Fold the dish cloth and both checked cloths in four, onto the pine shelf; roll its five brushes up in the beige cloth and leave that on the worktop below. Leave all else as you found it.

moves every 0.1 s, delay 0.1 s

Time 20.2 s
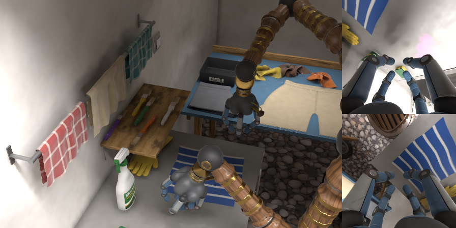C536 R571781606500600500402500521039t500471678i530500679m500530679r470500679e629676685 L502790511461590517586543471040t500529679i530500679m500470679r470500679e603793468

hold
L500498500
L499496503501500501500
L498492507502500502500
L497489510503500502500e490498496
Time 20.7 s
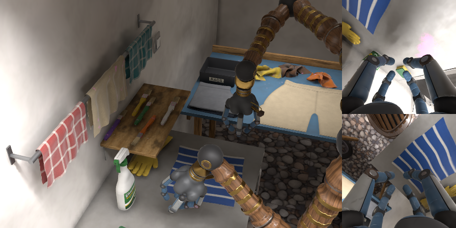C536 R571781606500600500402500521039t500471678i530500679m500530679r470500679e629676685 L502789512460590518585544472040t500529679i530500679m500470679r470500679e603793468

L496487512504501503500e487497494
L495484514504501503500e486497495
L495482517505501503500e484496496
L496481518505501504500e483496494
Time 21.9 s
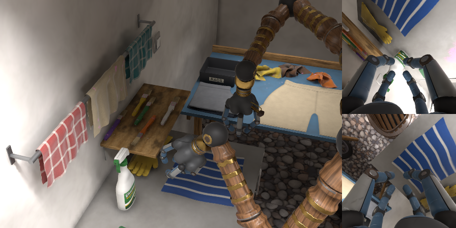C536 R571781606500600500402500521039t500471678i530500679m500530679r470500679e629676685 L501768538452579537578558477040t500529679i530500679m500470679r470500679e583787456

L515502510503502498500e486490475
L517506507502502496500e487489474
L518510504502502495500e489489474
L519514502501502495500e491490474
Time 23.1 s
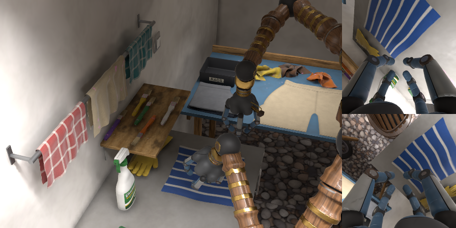C536 R571781606500600500402500521039t500471678i530500679m500530679r470500679e629676685 L524786539471587539588541474040t500529679i530500679m500470679r470500679e574775425

L510508495499499496500e498496492
L507505496e498497495
L504502497
hold
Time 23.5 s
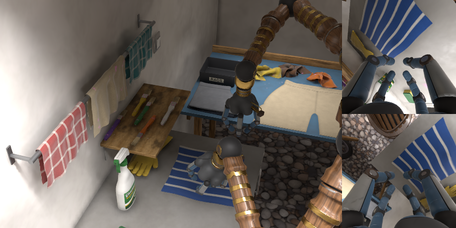C536 R571781606500600500402500521039t500471678i530500679m500530679r470500679e629676685 L528790537474589538590537475040t500529679i530500679m500470679r470500679e574773421

hold
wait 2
L501500500
L503500501500501499500e495497500
L504500501e491494498
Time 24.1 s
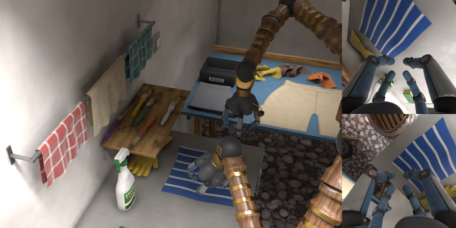C536 R571781606500600500402500521039t500471678i530500679m500530679r470500679e629676685 L528790537474589538590536475040t500529679i530500679m500470679r470500679e574773421

L505501502500501499500e490493498
L507501503499502499500e488492498
L508501503499503498500e485489497
L509501504499503498500e483487497
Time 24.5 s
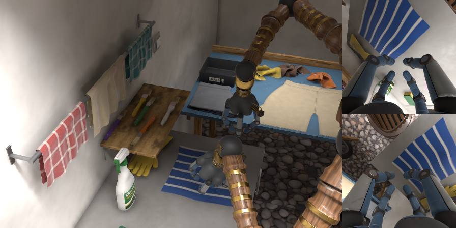C536 R571781606500600500402500521039t500471678i530500679m500530679r470500679e629676685 L530790538477590537590535473040t500529679i530500679m500470679r470500679e570770420

L510502505499502498500e481485497
L511502505499503497500e479482497
L512502504498503497500e477480497
L513502504498503497500e476478498
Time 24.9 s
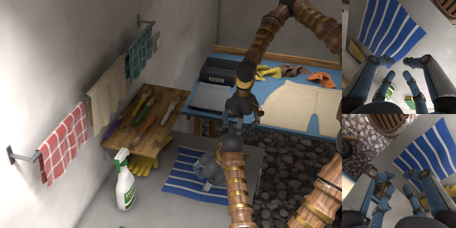C536 R571781606500600500402500521039t500471678i530500679m500530679r470500679e629676685 L535791541481591536590531468040t500529679i530500679m500470679r470500679e562764419

L513503503498503496500e475476499
L513503502497503496500e473474501
L514502502497503496500e472472503
L514502502496502496500e472470505
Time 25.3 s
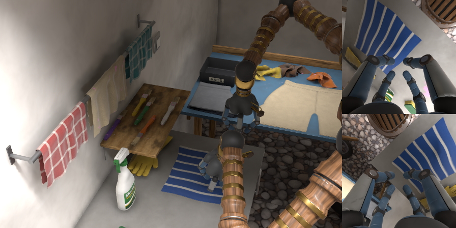C536 R571781606500600500402500521039t500471678i530500679m500530679r470500679e629676685 L541793543488594533590524463040t500529679i530500679m500470679r470500679e551753418

L513501501496502496500e472468507
L513501500496502496500e473468508
L513501499495501496500e473467510
L511500498495500496500e474464512
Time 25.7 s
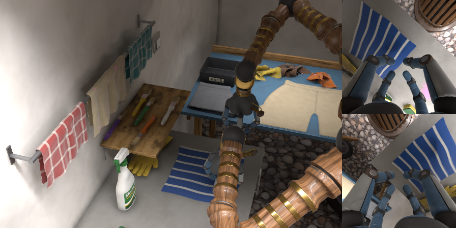C536 R571781606500600500402500521039t500471678i530500679m500530679r470500679e629676685 L546794543493596527590518460040t500529679i530500679m500470679r470500679e539740421

L510499497495500496500e477465513
L509498497495500497500e478465515
L508497497495499497500e480465517
L508497497494498497500e481466518
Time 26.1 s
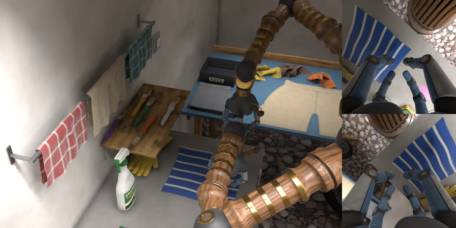C536 R571781606500600500402500521039t500471678i530500679m500530679r470500679e629676685 L551794542498598518591509459040t500529679i530500679m500470679r470500679e528724427

L507497497495498498500e484468518
L505496497495498499500e486469519
L504495497495498499500e487468517
L504495497496498499500e490471517
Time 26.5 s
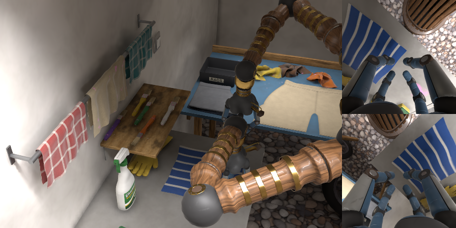C536 R571781606500600500402500521039t500471678i530500679m500530679r470500679e629676685 L553793541500599511592504461040t500529679i530500679m500470679r470500679e521709435

L504495497496498499500e492475516
L503495498496498499500e493477515
L502495498497498500500e494477513
L502496498497498500500e495480511
